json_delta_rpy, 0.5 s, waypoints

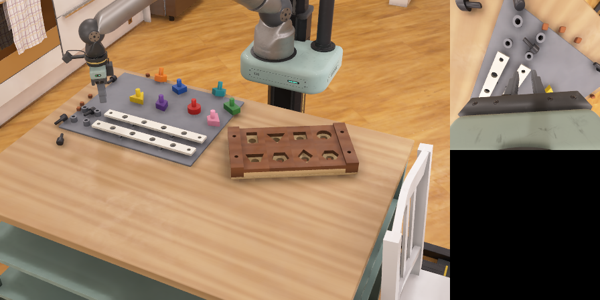R 567 -372 86, 0 1 -100, -81 -58 0, 25. Camera 1871 694 1098, -72 -35 -60, -43 90 -1

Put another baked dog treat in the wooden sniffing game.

{"arm": {"position": {"x": 5.5, "y": -101.8, "z": -19.9}, "rotation": {"roll": -0.5, "pitch": -0.2, "yaw": -12.5}}}
